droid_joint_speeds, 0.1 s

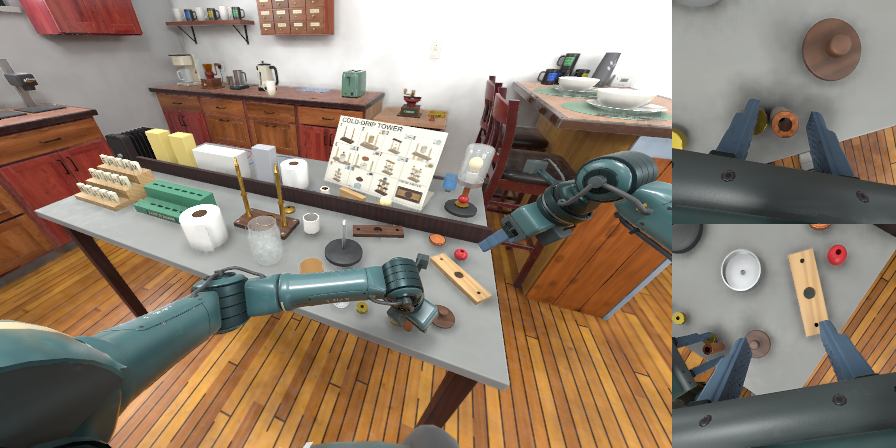R joints 73 38 -60 85 -105 80 0, 596 -168 225, 34 30 -89, 66 -75 0, 67. L joints 53 15 -72 92 -141 78 40, 488 -29 43, 34 -21 -92, -50 -86 1, 47. Torso joints 496. Base. Head 19 36. Camera 112 28 559, 76 26 -59, 32 -95 0

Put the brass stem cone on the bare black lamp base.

[0.00, 0.00, 0.00, 0.00, 0.00, 0.00, 0.00, 0.39, -0.01, 0.02, 0.00, -0.01, 0.00, -0.03, -0.01, 0.58, 0.000, 0.000, 0.000, 0.00, 0.00, 0.00]
